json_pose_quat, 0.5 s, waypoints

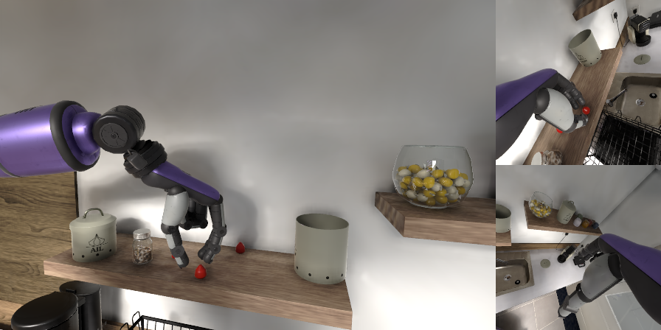R 662 6 1771, 0 0 -100, 100 0 0, 168, tips 26 -19 216, 37 182 218, 7 183 219, -22 184 213, -49 181 180. L 598 667 1432, 0 0 -100, -100 -10 0, 31, tips 26 -53 217, 41 -111 219, 11 -111 219, -17 -70 116, -37 -68 105. Camera 395 86 1716, 51 85 -10, 86 -51 1
{"right": {"position": [0.662, 0.006, 1.771], "rotation": [0.000, 0.708, 0.707, -0.001], "gripper": 0.168, "thumb": [0.026, -0.019, 0.216], "index": [0.037, 0.182, 0.218], "middle": [0.007, 0.183, 0.219], "ring": [-0.022, 0.184, 0.213], "little": [-0.049, 0.181, 0.180]}, "left": {"position": [0.598, 0.667, 1.432], "rotation": [0.002, 0.741, -0.671, -0.001], "gripper": 0.031, "thumb": [0.026, -0.053, 0.217], "index": [0.041, -0.111, 0.219], "middle": [0.011, -0.111, 0.219], "ring": [-0.017, -0.070, 0.116], "little": [-0.037, -0.068, 0.105]}}

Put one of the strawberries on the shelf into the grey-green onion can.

{"right": {"position": [0.663, 0.007, 1.771], "rotation": [0.000, 0.707, 0.707, 0.000], "thumb": [0.026, -0.018, 0.216]}, "left": {"position": [0.610, 0.667, 1.398], "rotation": [0.005, 0.743, -0.669, 0.003], "gripper": 0.019, "thumb": [0.026, -0.060, 0.217], "index": [0.041, -0.105, 0.219], "middle": [0.011, -0.103, 0.219]}}
